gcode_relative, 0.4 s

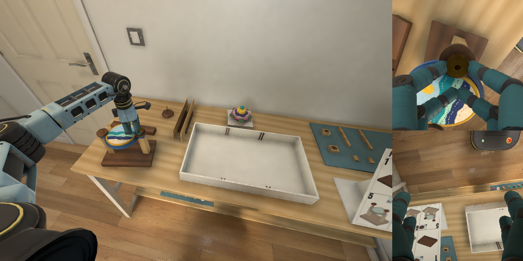R 308 -360 371, 0 0 -100, 0 100 0, 112, tips 19 -66 131, 19 66 131, -19 66 131, -19 -66 131. L 497 441 178, 0 0 -100, -80 -60 0, 20, tips 19 18 130, 19 -18 131, -19 -6 127, -19 6 127. Base. Head 20 46. Camera 129 28 681, 65 24 -72, 34 -94 0

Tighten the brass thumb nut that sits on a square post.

T2 G91 G1 X3.8 Y1.0 Z0.9 A-0.1 B0.2 C-13.1 S5.4
